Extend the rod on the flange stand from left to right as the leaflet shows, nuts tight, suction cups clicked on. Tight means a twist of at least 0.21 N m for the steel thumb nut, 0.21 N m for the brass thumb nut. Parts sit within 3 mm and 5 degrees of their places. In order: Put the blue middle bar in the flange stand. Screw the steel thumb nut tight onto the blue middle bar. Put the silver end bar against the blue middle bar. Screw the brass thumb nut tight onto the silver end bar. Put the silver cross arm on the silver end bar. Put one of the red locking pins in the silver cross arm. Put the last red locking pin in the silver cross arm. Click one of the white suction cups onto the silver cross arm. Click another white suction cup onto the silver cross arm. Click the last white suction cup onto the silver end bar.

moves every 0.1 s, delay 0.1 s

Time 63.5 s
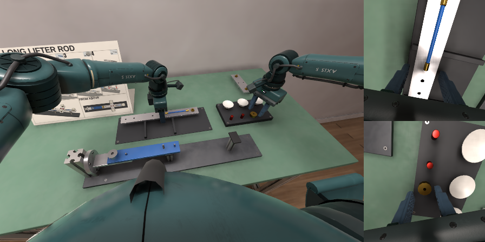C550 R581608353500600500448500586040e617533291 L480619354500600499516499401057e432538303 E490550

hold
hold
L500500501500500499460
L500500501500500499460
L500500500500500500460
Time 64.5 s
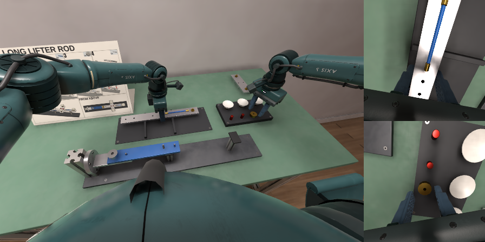C550 R581609353500600500448500586040e617534291 L480618354500600499516499401040e431537303 E490550

R500511500501500501500e499499501 L508480493
R500512500 L520477483
R500511499 L529475473e505476499
R500508500 L534475467
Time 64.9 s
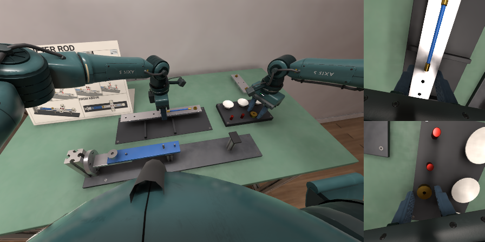C550 R581613353500600501448499586040e616534292 L485611349500600499516499401040e432530302 E490550

R500505500 L536476465
L538477464500500500500
R500501500 L537477465
L537477465
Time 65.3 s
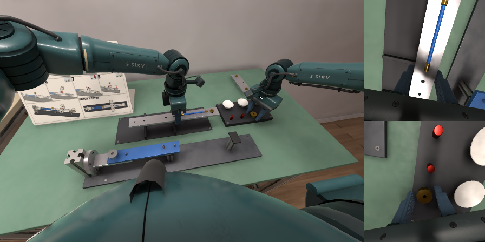C550 R581615353500600501448499586040e616534292 L501601334500600500516500401040e438521302 E490550

L538478465
L538479464
L534487466
L529498472
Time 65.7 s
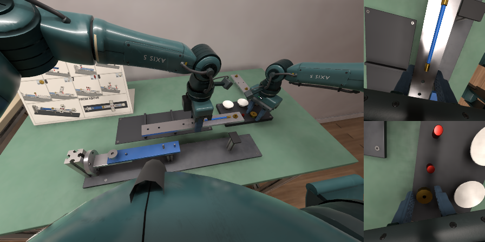C550 R581615353500600501448499586040e616534292 L516592318500600500516500401040e448516300 E490550

L522505480
L515505487
L508503492
hold
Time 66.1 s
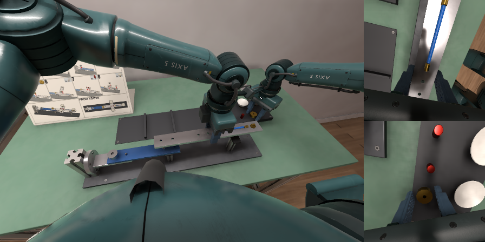C550 R581615353500600501448499586040e616534292 L525594310500600500516500401040e454516300 E490550

hold
hold
L500500501
L500501501
